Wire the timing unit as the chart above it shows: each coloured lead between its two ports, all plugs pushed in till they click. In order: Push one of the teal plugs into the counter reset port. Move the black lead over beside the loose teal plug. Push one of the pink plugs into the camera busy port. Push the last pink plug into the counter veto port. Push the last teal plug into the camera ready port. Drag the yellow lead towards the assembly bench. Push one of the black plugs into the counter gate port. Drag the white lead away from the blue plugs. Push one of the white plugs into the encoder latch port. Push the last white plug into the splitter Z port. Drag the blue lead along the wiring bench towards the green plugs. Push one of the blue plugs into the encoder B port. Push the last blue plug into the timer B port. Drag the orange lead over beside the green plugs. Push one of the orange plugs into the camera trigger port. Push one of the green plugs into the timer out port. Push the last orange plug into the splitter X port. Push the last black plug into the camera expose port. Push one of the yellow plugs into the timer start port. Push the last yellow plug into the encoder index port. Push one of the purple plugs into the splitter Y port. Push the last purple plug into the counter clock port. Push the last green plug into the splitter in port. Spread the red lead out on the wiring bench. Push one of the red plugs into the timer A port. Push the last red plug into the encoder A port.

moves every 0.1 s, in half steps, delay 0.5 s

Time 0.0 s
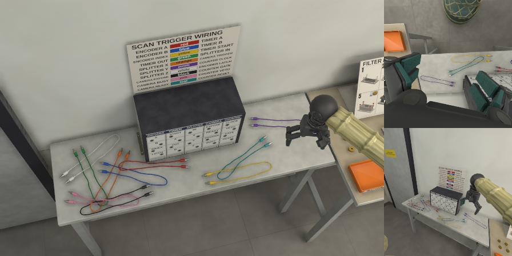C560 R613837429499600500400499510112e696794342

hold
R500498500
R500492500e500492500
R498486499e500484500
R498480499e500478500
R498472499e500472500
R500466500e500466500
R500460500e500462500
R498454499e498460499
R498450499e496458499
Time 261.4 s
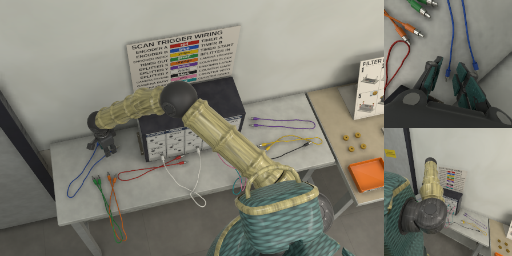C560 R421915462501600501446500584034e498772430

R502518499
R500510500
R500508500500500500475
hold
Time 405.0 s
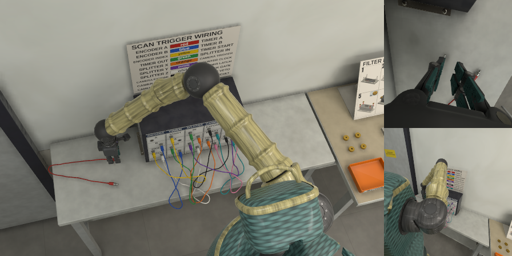C560 R429912449500600500511500401026e516773449

hold
hold
hold
hold
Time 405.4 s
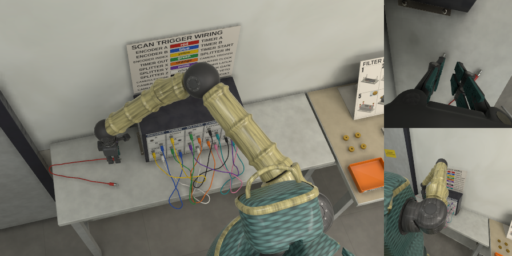C560 R429912449500600500511500401026e516773449

hold
hold
hold
hold
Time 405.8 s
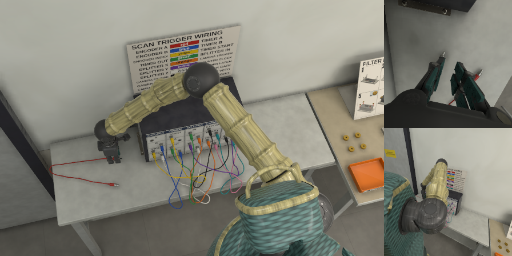C560 R429912449500600500511500401026e516773449

hold
hold
hold
hold
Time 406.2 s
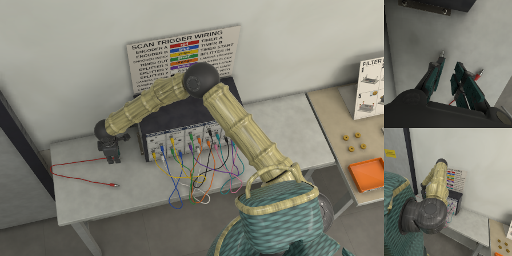C560 R429912449500600500511500401026e516773449

hold
hold
hold
hold
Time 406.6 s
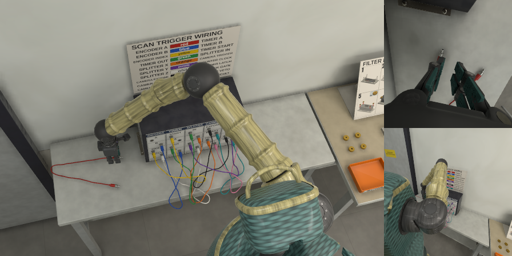C560 R429912449500600500511500401026e516773449

hold
hold
hold
hold
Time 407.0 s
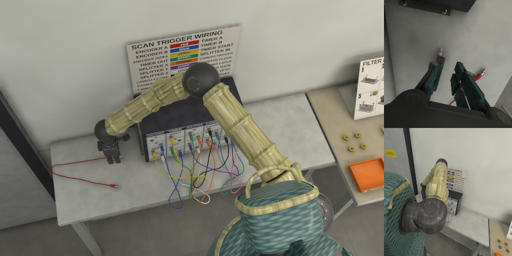C560 R429912449500600500511500401026e516773449

hold
hold
hold
hold
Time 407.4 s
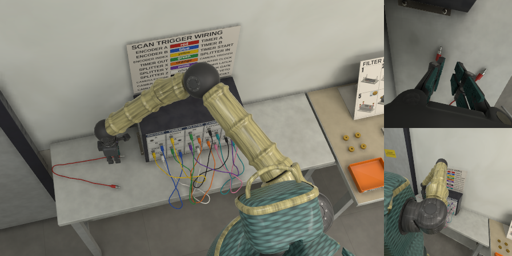C560 R429912449500600500511500401026e516773449

hold
hold
hold
hold
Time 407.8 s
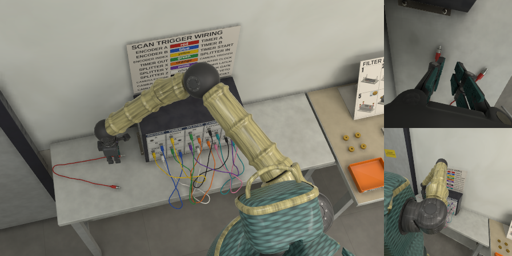C560 R429912449500600500511500401026e516773449

hold
hold
hold
hold
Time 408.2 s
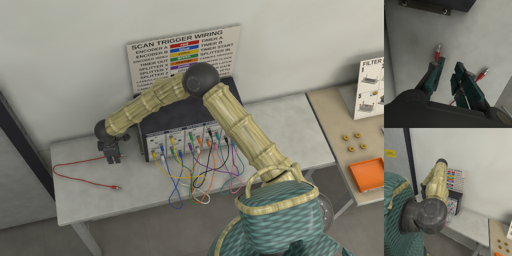C560 R429912449500600500511500401026e516773449

hold
hold
hold
hold
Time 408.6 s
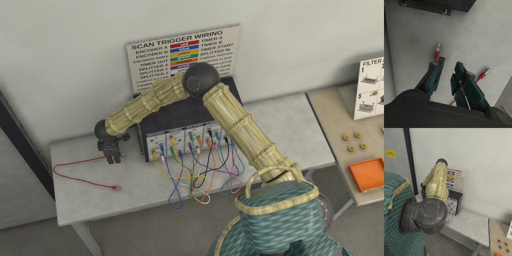C560 R429912449500600500511500401026e516773449

hold
hold
hold
hold
